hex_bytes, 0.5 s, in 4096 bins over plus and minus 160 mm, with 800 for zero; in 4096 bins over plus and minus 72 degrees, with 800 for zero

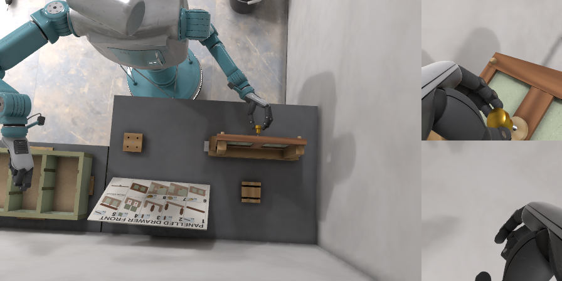R -553 975 -3, -45 51 -73, 60 -43 -67, 29, tips 16 17 107, 16 77 108, 6 44 74. L 194 1295 214, -8 0 -100, -94 34 8, 23, tips 15 -27 124, 24 -65 125, 6 -65 126. Base. Camera 2244, 0 99 12, 100 0 0

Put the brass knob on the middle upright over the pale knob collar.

800800800800800800B2280080080080080080080080080081981283C8457E77F3E9B800800800800800800800800800800800800
